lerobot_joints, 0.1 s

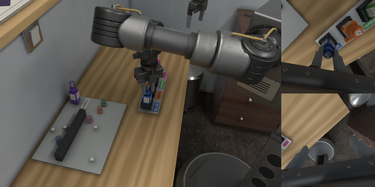R joints 107 33 -112 99 -76 12 155, 541 -266 203, 0 0 -100, 0 -100 0, 110. L joints 100 34 -120 123 -65 -6 -29, 427 240 105, 0 0 -100, -40 -92 0, 26. Torso joints 767. Base. Camera -69 847 815, 48 -55 -68, -73 -68 3
{"right_j1.pos": 106.7, "right_j2.pos": 33.2, "right_j3.pos": -111.6, "right_j4.pos": 98.8, "right_j5.pos": -75.8, "right_j6.pos": 11.9, "right_j7.pos": 154.5, "right_grip.pos": 100, "left_j1.pos": 99.6, "left_j2.pos": 34.1, "left_j3.pos": -120.0, "left_j4.pos": 122.7, "left_j5.pos": -64.6, "left_j6.pos": -6.2, "left_j7.pos": -28.5, "left_grip.pos": 23, "t1.pos": 767.3, "forward.pos": 0.0, "left.pos": 0.0, "turn_left.pos": 0.0}

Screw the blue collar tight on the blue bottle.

{"right_j1.pos": 106.6, "right_j2.pos": 33.2, "right_j3.pos": -111.6, "right_j4.pos": 98.9, "right_j5.pos": -75.7, "right_j6.pos": 11.8, "right_j7.pos": 154.6, "right_grip.pos": 100, "left_j1.pos": 100.2, "left_j2.pos": 33.6, "left_j3.pos": -121.5, "left_j4.pos": 122.8, "left_j5.pos": -63.5, "left_j6.pos": -6.4, "left_j7.pos": -58.1, "left_grip.pos": 19, "t1.pos": 768.6, "forward.pos": 0.0, "left.pos": 0.0, "turn_left.pos": 0.0}
